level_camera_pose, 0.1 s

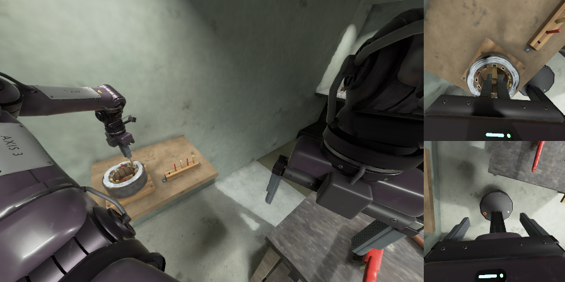R 153 223 114, 0 100 0, 79 0 -61, 110. L -392 428 502, 0 100 0, 90 0 -44, 10. Base. Camera 600, 0 57 82, 100 0 0
R538556279500600500579500439110 L402607376500600500590500456010 B500500500

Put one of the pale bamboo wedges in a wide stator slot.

L402609376500600500590500456000
